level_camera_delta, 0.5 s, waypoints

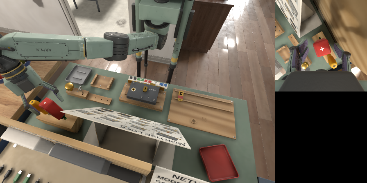R -353 475 253, 21 95 -23, -73 0 -68, 81. Base. Camera 687, -2 84 54, 100 2 0

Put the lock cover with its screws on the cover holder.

R511459506500541500500 B500500500
